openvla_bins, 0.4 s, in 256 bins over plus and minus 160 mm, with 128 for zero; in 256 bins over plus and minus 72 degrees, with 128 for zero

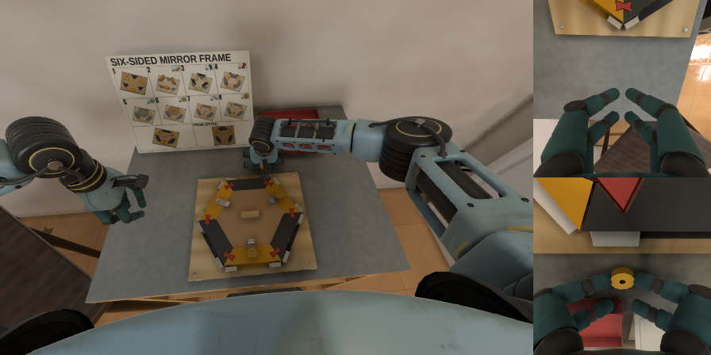R -12 -52 724, -3 26 97, -99 8 -6, 21, tips 18 -18 109, 19 19 109, -19 18 108, -19 -18 109. L -313 73 480, 0 53 85, 10 85 -52, 7, tips 19 12 131, 19 -11 131, -19 -12 131, -19 11 131. Base. Head -5 58. Camera 587, 0 -53 -85

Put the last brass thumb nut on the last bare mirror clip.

127 117 106 127 127 125 11 128 130 127 128 126 127 128 125 127 128 130 127 128 128 128 128 128 128 17 128 128 128 128 128 128 128 128 128 128 128 128 128 128 128 128 128
